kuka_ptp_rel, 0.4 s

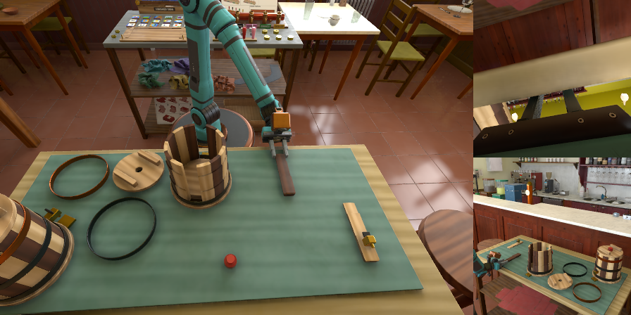R joints -69 -3 139 -118 56 141, 422 483 30, 92 36 -12, -37 93 0, 36. Base. Camera 1002 485 661, -62 -18 -76, -32 95 3

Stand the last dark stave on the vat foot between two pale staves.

PTP_REL {A1 2.21, A2 -3.25, A3 -5.68, A4 13.83, A5 -7.80, A6 -15.34}
GRIP(0.0)
